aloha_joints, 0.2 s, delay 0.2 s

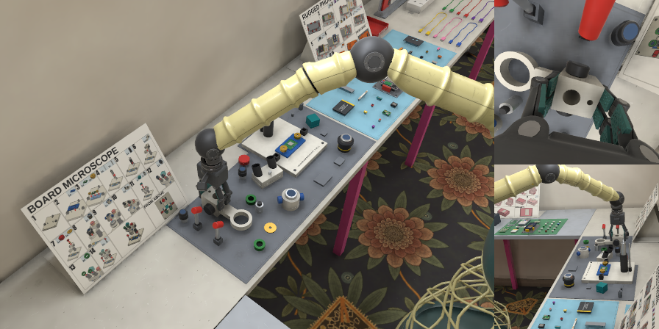R joints 110 6 27 60 -33 -58 -39, 962 -112 52, 0 0 -100, 89 -46 0, 65. Torso joints 578. Camera 677 793 1204, 13 -67 -73, -98 -20 0
[1.927, 0.113, 0.477, 1.048, -0.578, -1.010, -0.681, 0.58, 0.578]

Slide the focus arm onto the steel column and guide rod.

[1.968, 0.125, 0.476, 1.071, -0.572, -1.027, -0.685, 0.46, 0.578]
